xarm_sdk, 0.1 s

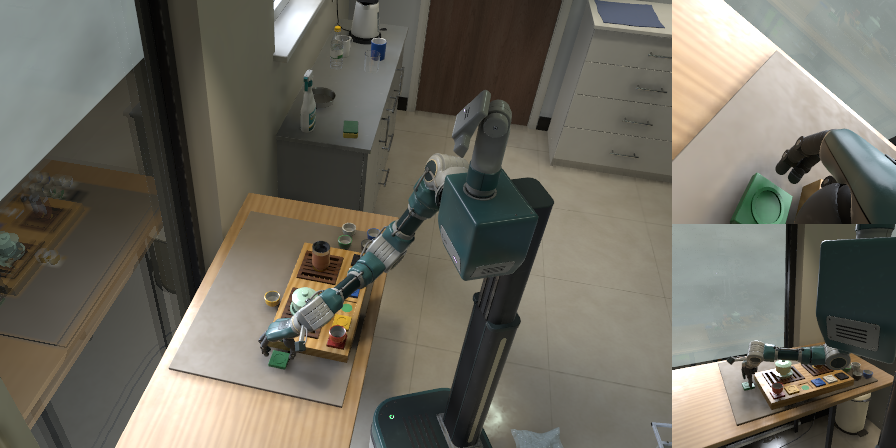R 545 -58 47, 1 -1 -100, 89 -45 1, 57, tips 15 11 124, 24 83 125, 6 83 125, -10 40 66, -21 39 60. Base. Camera 703 1066 1538, -20 -73 -66, -97 23 4
arm.set_servo_cartesian([544.7, -57.5, 47.4, 179.4, 0.2, 63.5])
arm.set_gripper_position(505)
arm.move_thumb(14.7, 10.9, 124.5)
arm.move_index(24.0, 82.9, 125.3)
arm.move_middle(5.9, 82.9, 125.1)
arm.move_ring(-9.8, 40.3, 66.2)
arm.move_little(-21.1, 38.9, 59.6)
base.move(0.0, 0.0, 0.0)

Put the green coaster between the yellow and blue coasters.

arm.set_servo_cartesian([544.6, -58.1, 31.3, 179.4, 0.1, 63.4])
arm.set_gripper_position(504)
arm.move_thumb(14.6, 11.2, 124.5)
arm.move_index(24.0, 83.0, 125.3)
arm.move_middle(5.8, 83.4, 125.1)
arm.move_ring(-9.9, 40.4, 66.2)
arm.move_little(-20.8, 38.8, 59.6)
base.move(-0.1, -0.1, 0.0)
